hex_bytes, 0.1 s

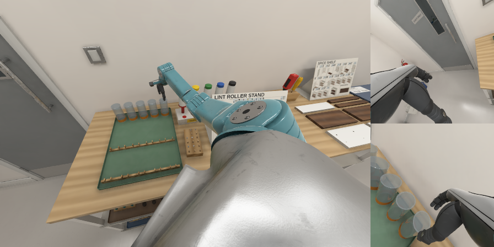R -151 453 698, 0 100 -1, -41 1 91, 68, tips 15 5 124, 21 88 126, 4 89 125. L -536 89 -141, 0 100 0, 85 0 -53, 96, tips 15 12 123, 21 -106 124, 4 -106 125. Base. Head -58 46. Camera 618, 0 72 70, 100 0 0

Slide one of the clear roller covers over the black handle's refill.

8047F88A77E67F47E5485800800800800800800800800800800800800800800800000800800800800800800800800800800800800800800
